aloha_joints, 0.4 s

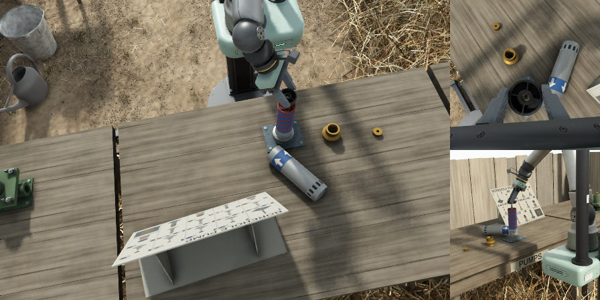R joints 6 9 -2 112 36 53 91, 520 36 240, 26 43 -86, 87 -50 1, 49. Torso joints 465. Base. Camera 1102 -170 1124, -45 1 -89, 17 98 -8
[0.110, 0.161, -0.034, 1.946, 0.631, 0.922, 1.587, 0.45, 0.465, 0.000, 0.000, 0.000]

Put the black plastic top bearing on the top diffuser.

[0.114, 0.184, -0.031, 1.976, 0.656, 0.880, 1.547, 0.31, 0.465, 0.000, 0.000, 0.000]
